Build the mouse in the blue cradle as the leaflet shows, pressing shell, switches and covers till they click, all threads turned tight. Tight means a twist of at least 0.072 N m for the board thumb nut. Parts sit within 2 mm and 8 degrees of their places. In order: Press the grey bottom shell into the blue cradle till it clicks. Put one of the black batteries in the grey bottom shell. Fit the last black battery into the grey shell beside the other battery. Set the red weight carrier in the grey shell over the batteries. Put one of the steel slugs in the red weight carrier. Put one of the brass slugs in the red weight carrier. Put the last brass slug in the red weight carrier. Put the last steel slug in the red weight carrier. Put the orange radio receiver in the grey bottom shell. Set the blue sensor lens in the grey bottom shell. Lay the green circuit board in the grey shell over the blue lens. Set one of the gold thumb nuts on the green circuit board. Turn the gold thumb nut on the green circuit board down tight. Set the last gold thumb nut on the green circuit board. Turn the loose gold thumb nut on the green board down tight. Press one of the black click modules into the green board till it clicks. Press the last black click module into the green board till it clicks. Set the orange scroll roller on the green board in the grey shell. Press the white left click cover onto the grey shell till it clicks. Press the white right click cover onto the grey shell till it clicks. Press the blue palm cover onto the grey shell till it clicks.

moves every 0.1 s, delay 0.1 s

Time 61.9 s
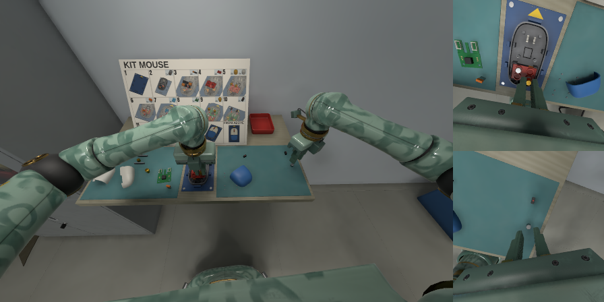C550 R563612333499600501586500551022e618564285 L479613319500600501600500501010e414569292 E494551

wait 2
L500501499
L500503499500499500500
L500505499
L500505499
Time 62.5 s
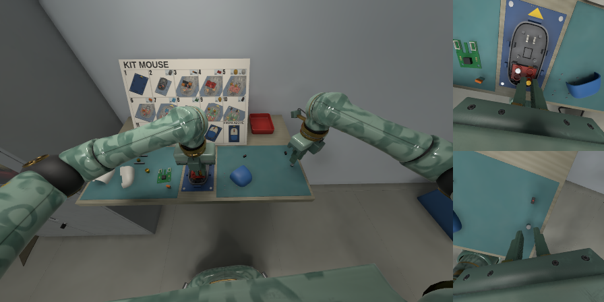C550 R563612333499600501586500551022e618564285 L479614319500600501600500502010e414570291 E494551

L500504500
L500502500
L500501500
hold
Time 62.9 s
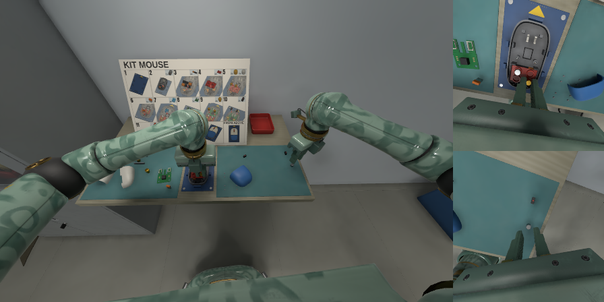C550 R563612333499600501586500551022e618564285 L479616319500600501600500502010e414571291 E494551

hold
hold
hold
L499499499500500500505
hold
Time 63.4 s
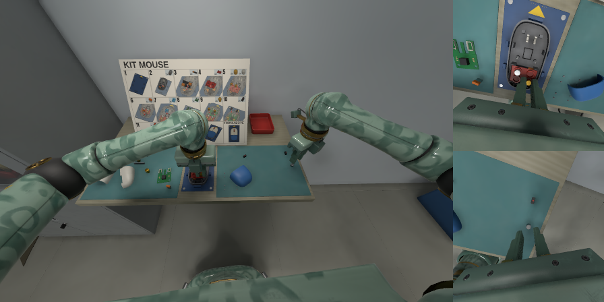C550 R563612333499600501586500551022e618564285 L479616319500600501600500502015e414571291 E494551

hold
L500500500
L500499500
L500496500
L494494501
L484494504
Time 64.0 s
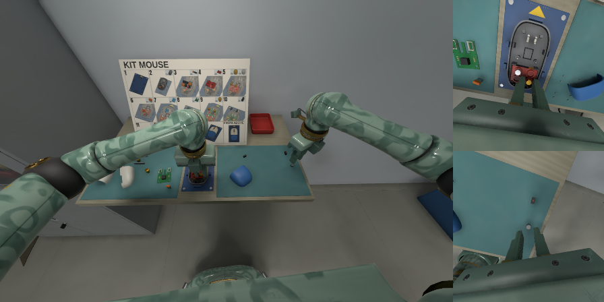C550 R563612333499600501586500551022e618564285 L479615319500600501600500502015e413570291 E494551

L470495509
L454497515e472500485
L443499518500500500506e469502480
L440500519e470500480
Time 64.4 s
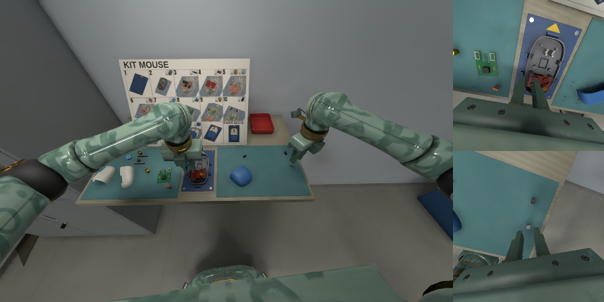C550 R563612333499600501586500551022e618564285 L463613324500600500600500502018e401569285 E494551

L440500519e474498481
L439500520e477498482
L440500519e482498485
L440500519
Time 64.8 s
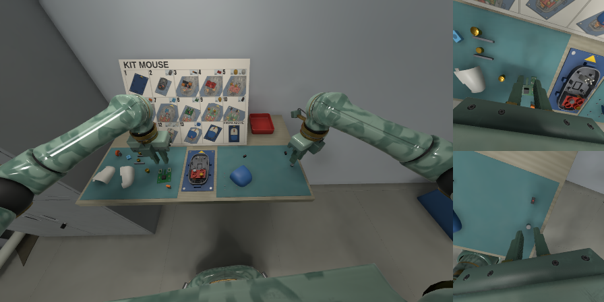C550 R563612333499600501586500551022e618564285 L436613333500600500600500502021e391569277 E494551

L449500516
L461500512500500501500
L477499507
L490499503
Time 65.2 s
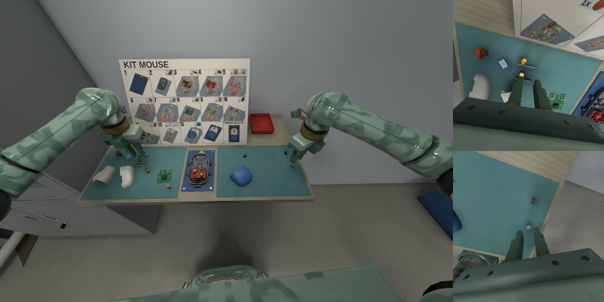C550 R564612333499600501586500551022e618564285 L417613340500600500600500502021e388567275 E494551

hold
hold
hold
hold
hold
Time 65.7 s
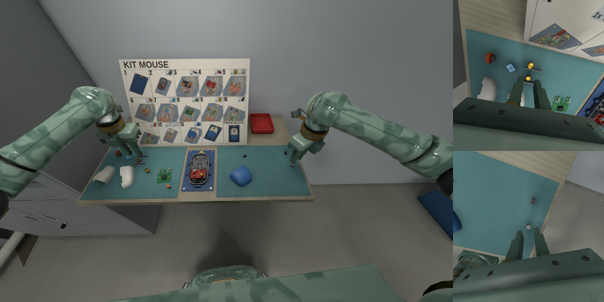C550 R564612333499600501586500551022e618564285 L415613340499600500600501502021e387567274 E494551

hold
L500502500
L501506500
L501512500
L500515500
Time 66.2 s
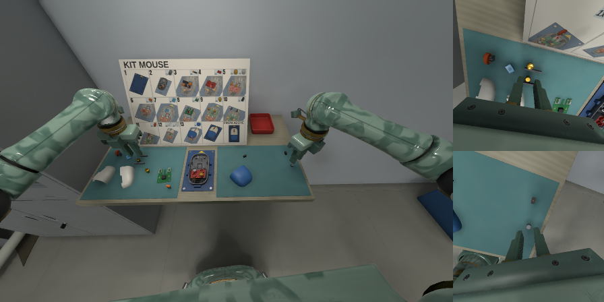C550 R563612333499600501586500551022e618564285 L415616340499600500600501502021e388569274 E494551

L500514500
L500510500
L501505500
hold
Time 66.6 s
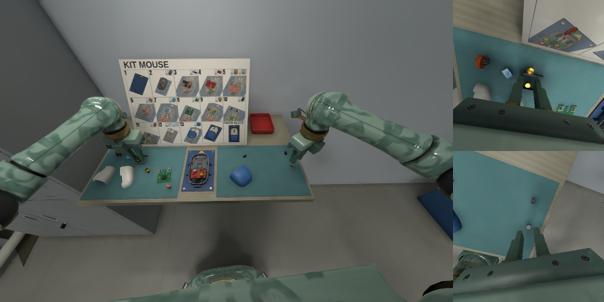C550 R563612333499600501586500551022e618564285 L415621341499600500600501502021e389571274 E494551

L500500499
L500500499500500500488
hold
hold
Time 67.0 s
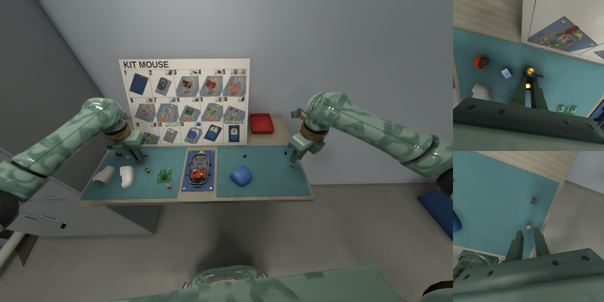C550 R564612333499600501586500551022e618564285 L416621341499600500600501502011e389571274 E494551

L500499500500500500497
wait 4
L501496499
L504491498
L516484494
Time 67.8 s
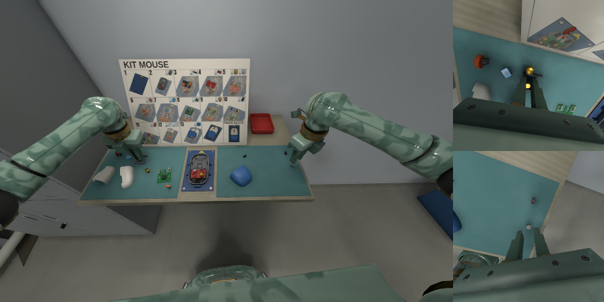C550 R564612333499600501586500551022e618564285 L416619340499600500600501502011e389570274 E494551

L531480489
L546484484
L556491481e512501512
L560496480e518504514
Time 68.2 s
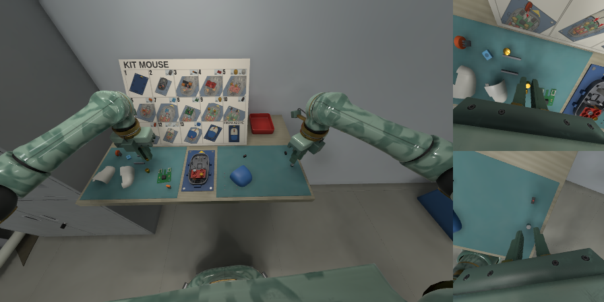C550 R564612333499600501586500551022e618564285 L435613334499600500600501502011e391568278 E494551

L560499480e521503517
L560499479e524502519
L559500479e527502519
L552499482e528500517
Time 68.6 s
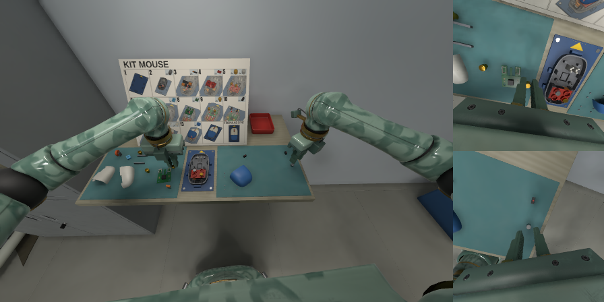C550 R564612333499600501586500551022e618564285 L461613325499600500600501502011e402569286 E494551

L541499486e524500513
L525499491
L510500496
L503500499
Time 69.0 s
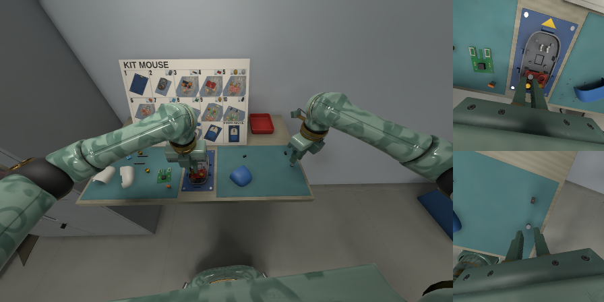C550 R563612333499600501586500551022e618564285 L473613321499600500600501502011e409569290 E494551

hold
hold
hold
L499500499501500500500
hold
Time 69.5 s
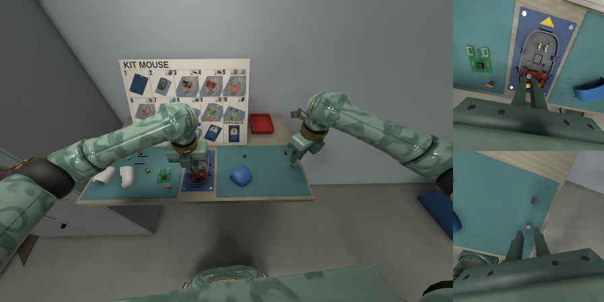C550 R563612333499600501586500551022e618564285 L473613321500600500600500502011e409569290 E494551

hold
L500499500
R500500500
R500503500 L500499499
R500506499
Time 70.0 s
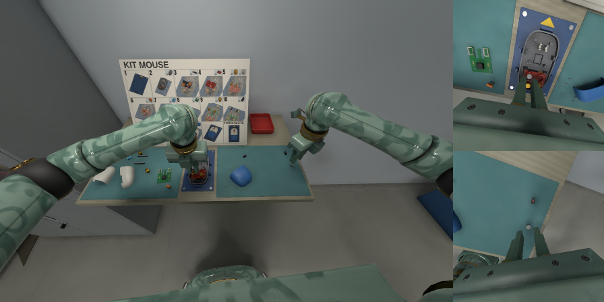C550 R564613333499600501586500551022e618565285 L473613321500600501600500502011e409569290 E494551

R500511499 L500501499
R500515499 L500503499
R500514500 L499505499
R500510499 L500505499
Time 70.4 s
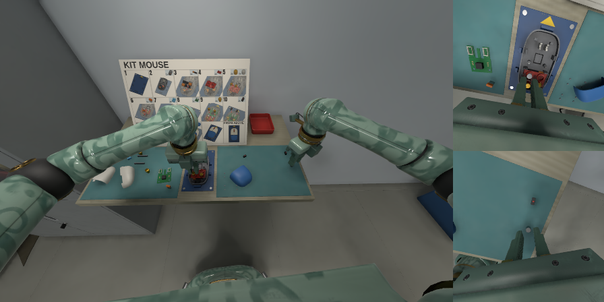C550 R564618333499600501586500551022e618567284 L473614321499600501600501502011e409570289 E494551

R500506499 L500504499
L500503499
hold
R500500500 L500502500499500500500
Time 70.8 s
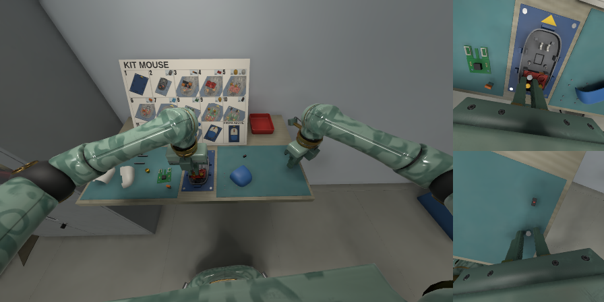C550 R564620333499600501586500551022e617568284 L473615321500600501600500502011e409571289 E494551

hold
hold
L500502499
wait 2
L500500499
L500498499
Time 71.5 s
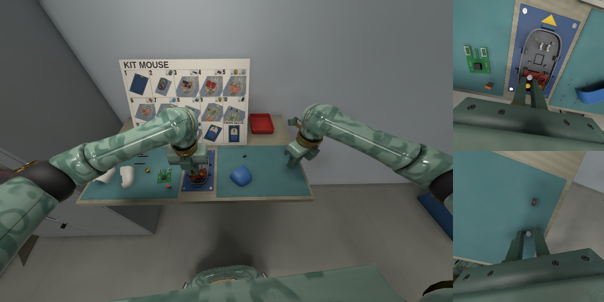C550 R564621333499600501586500551022e617568284 L473615321499600501600501502011e409571289 E494551

L500495499
L500493499
L500494500
hold
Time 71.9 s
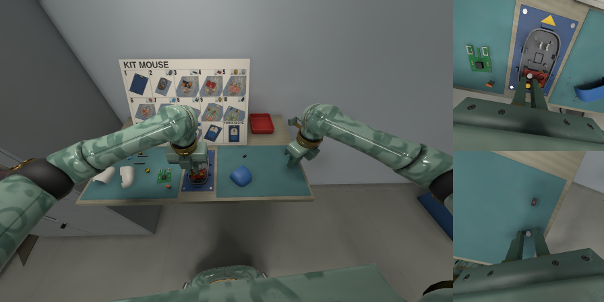C550 R564620333499600501586500551022e617568284 L473613320500600500600500502011e409569290 E494551

hold
hold
L500499499
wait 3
L500501500
L500503500
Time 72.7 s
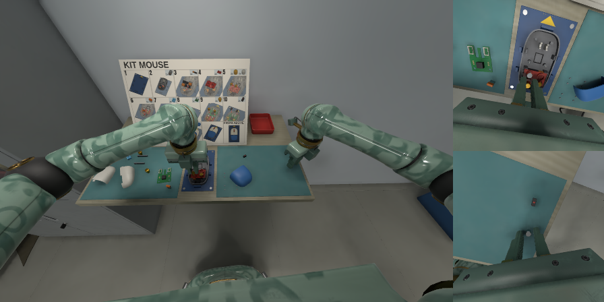C550 R564621333499600501586500551022e617568284 L473613321499600500600501502011e409569290 E494551

L500505499
L500506499
L500504500
L500502500
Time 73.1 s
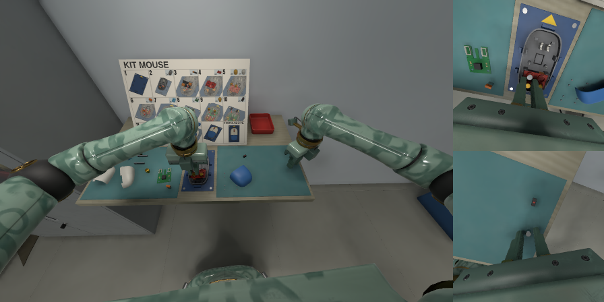C550 R564620333499600501586500551022e617568284 L473615321500600500600500502011e409570289 E494551

hold
L500502499500501500500
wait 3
L500500500
L500498500
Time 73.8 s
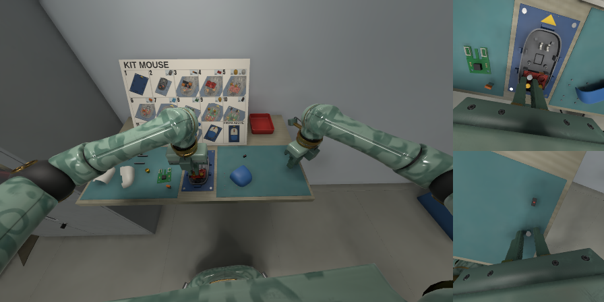C550 R564621333499600501586500551022e617568284 L473615321500600501600500501011e409571289 E494551

L500495499
L500493499
L500494499
L500497500
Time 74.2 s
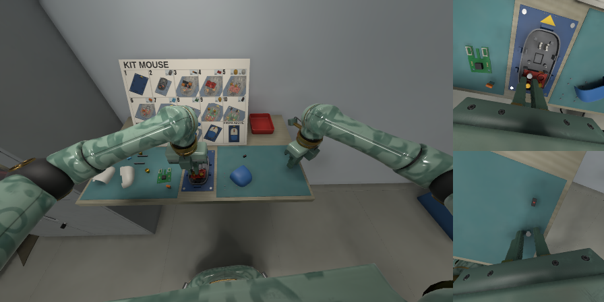C550 R564620333499600501586500551022e617568284 L473613320500600500600500501011e409569290 E494551

hold
hold
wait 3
L500501499
L500503499500499500500
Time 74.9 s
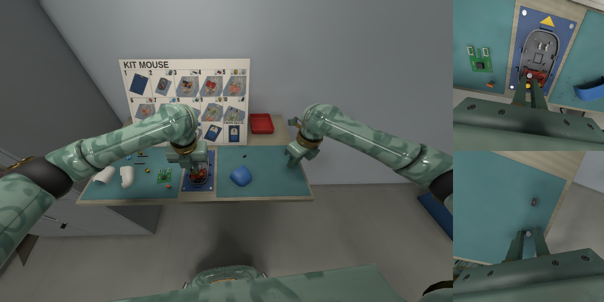C550 R564621333499600501586500551022e617568284 L473613321500600500600500501011e409569290 E494551

L500505500e501507498
L499506500e501508497
L500504499
L500502499
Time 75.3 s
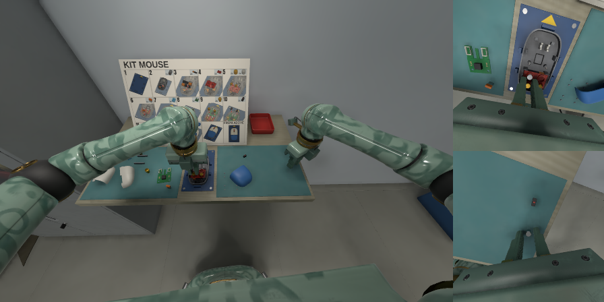C550 R564620333499600501586500551022e617568284 L473615321500600500600500502011e409571289 E494551

hold
hold
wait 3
R500499500500500500487 L500502499500500500505
hold
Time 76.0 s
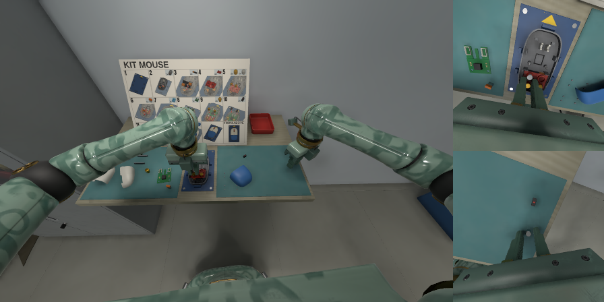C550 R564620333499600501586500551020e617568284 L473615321500600501600500502011e409571289 E494551

hold
hold
hold
hold
R499496499 L499496500
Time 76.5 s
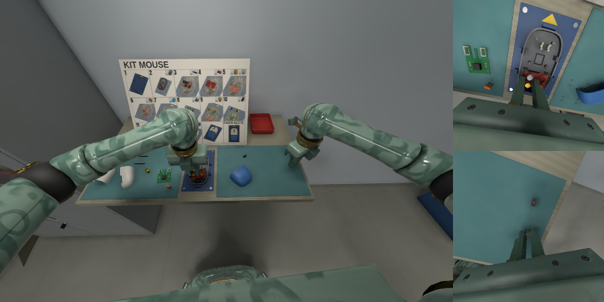C550 R564620333499600501586500551011e617568284 L473616320500600501600500502016e409571289 E494551

R496491499500501500500 L496493498500501500500
R483483498500503500500 L484491494500504500500
R467479496500506500500 L469490489500507500508
R450482494500509500497 L453493484500510500500e460497475
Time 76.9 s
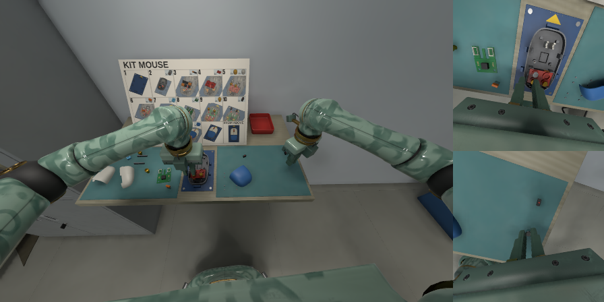C550 R556614332499600501588501547011e614566288 L466612318500600501600500496018e402569286 E494551

R441489493500510500506 L444497480499512500500e455501464
R437495492500511500500 L445500480499512500500e458500461
R437498492500511500500 L453500482500510500500e466498464
R438500493500511500500 L469500488500507501500
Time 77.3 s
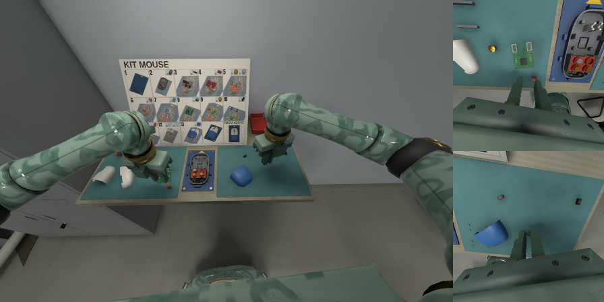C550 R530611329500600500595500532011e597566302 L444611310500600501598500480024e385568270 E494551

R437500493500512501500e447501521 L484500494
R438499493500512501500e447501516 L495500498499501500500
R438499492500511501500e444499513 L499500499
R438501493501511501500e444498508
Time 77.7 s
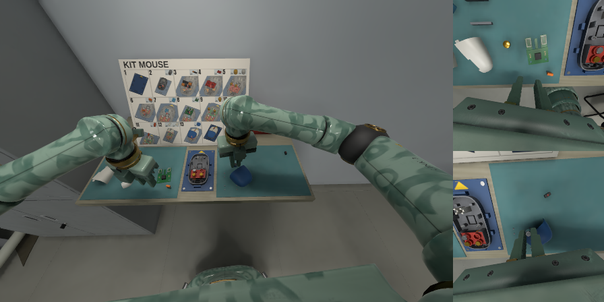C550 R502611326500600499599500515011e572565310 L439611308500600500597500476024e382568267 E494551

R440501493501511501500e445498503
R453501494500508501500
R467502496500506501500
R483502498
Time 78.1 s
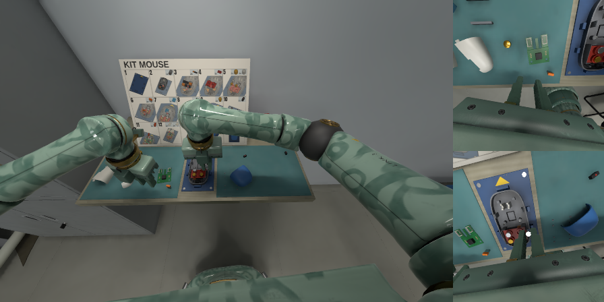C550 R481612323500600499600500502011e552564311 L439612308500600500597500477024e382568267 E494551

R495500500
hold
R500500500
hold
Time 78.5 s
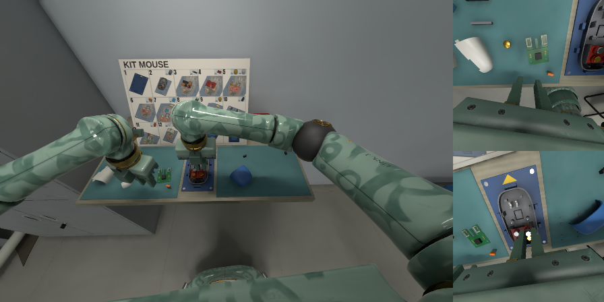C550 R479612323499600499600501501011e551564311 L439612308500600500597500477024e382568267 E494551

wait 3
R500499499
R499501499
R499503499501500500500
R500504499
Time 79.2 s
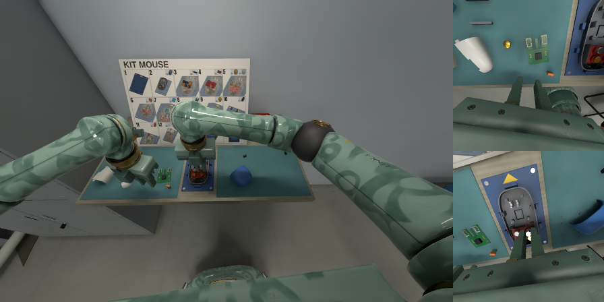C550 R479613323499600499600501501011e550564311 L439612308500600500597500477024e382568267 E494551

R500505499
R500504499
R500502499
hold
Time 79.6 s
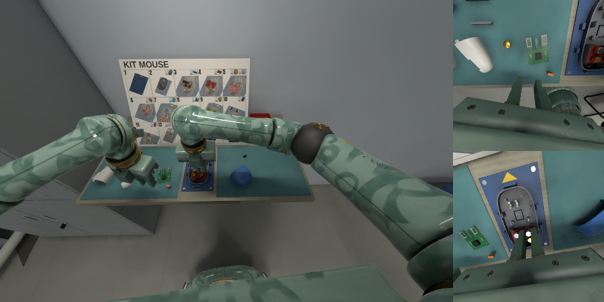C550 R479615323499600500600501501011e550565310 L439612308500600500597500477024e382568267 E494551

hold
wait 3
R500499500500500500510
R500499500500500500505
hold
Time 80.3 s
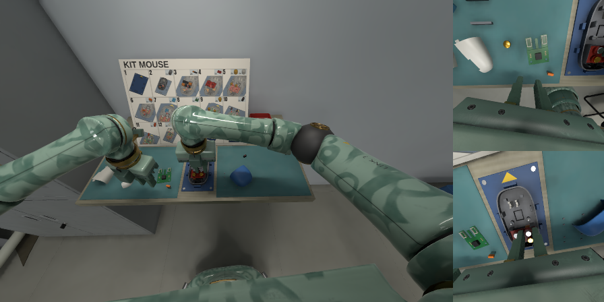C550 R479615323499600500600501501017e550565310 L439612308500600500597500477024e382568267 E494551

hold
hold
R500497500
R503494501500495500500
R509493504500487500500
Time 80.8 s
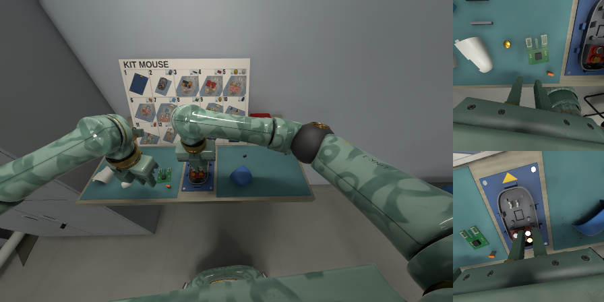C550 R479613323499600500600501504016e551565310 L439612308500600500597500477024e382568267 E494551

R517495508500474500500 L504500500
R525497512500460500500e520511498 L512501500
R531499515500452500500e524515496 L521502500
R534500517500448500500e525513495 L530503500
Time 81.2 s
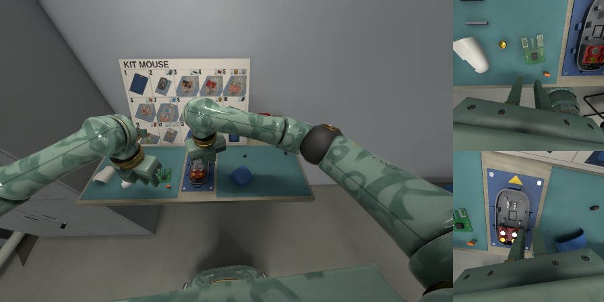C550 R489612329498600500583501556016e559568310 L444612309500600500597500477024e385569270 E494551

R533500516500447499500e523511495 L527502501
R533500516500446499500e521512494 L516501500
R533500516500447499500e520512493
R533499517500447500500e519511492 L501499499
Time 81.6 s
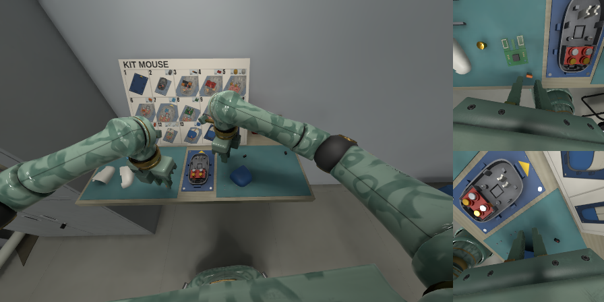C550 R504612336499600500517500599016e569574307 L452613309500600500597500477024e390570275 E494551

R530499515500452500500e515510492
R526500513501458499500
R519500509501469499500
R510500504500484500500
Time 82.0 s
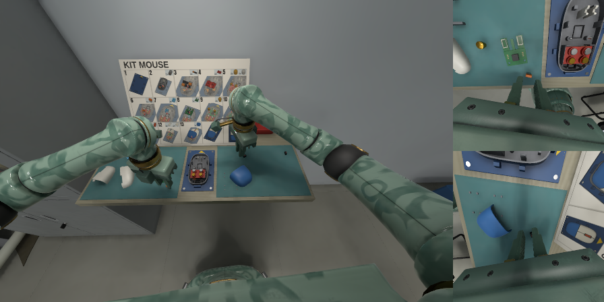C550 R515612342499600500456499590016e575577304 L452613309500600500597500477024e390570275 E494551

R504500502500494500500
hold
hold
hold
L500503500
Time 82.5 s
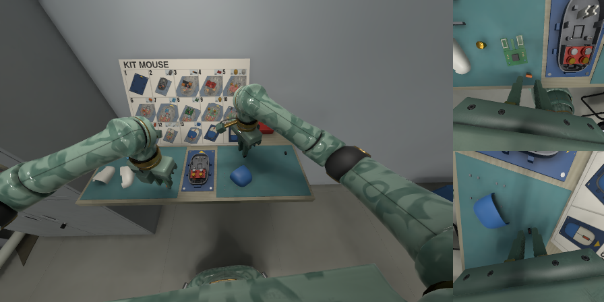C550 R517613343499600500451499587016e575578304 L452613309500600500597500477024e390570275 E494551

L500506500
L500509499500499501500
L500511499
L500509500501499500500
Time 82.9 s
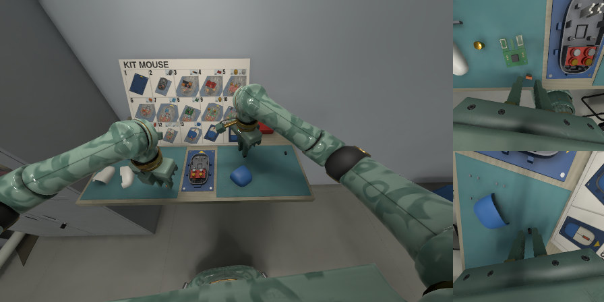C550 R516613343499600500451499587016e575578304 L452616309499600500597501477024e390573274 E494551

L500506499
L500502499
R500499499
hold
